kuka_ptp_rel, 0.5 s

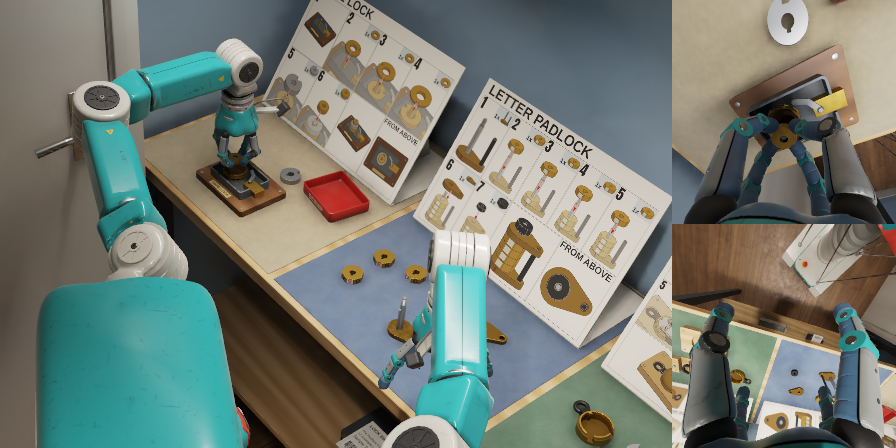R joints 125 35 -78 80 123 -98 -16, 418 -21 1091, 0 0 -100, 0 100 0, 126, tips 0 -73 123, 72 0 123, 0 72 123, -72 0 123. L joints 116 124 -119 81 -80 89 -68, 255 726 912, -1 1 -100, 72 -69 -1, 20, tips 0 16 122, 17 0 121, 0 -17 122, -17 0 121. Torso joints 331. Base. Camera -7 -976 2215, 20 74 -65, 98 -21 7

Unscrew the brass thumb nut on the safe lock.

R: PTP_REL {A1 0.03, A2 0.02, A3 0.01, A4 -0.05, A5 0.02, A6 -0.05, A7 -0.04}
L: PTP_REL {A1 -4.35, A2 -0.67, A3 2.72, A4 -0.08, A5 1.74, A6 -1.04, A7 63.52}
L: GRIP(5.0)
L: SET_thumb({thumb_x 0.0, thumb_y -1.3, thumb_z -1.3})
L: SET_index({index_x -1.2, index_y 0.0, index_z -3.1})
L: SET_middle({middle_x 0.0, middle_y 1.0, middle_z -3.1})
L: SET_ring({ring_x 1.1, ring_y 0.0, ring_z -2.1})
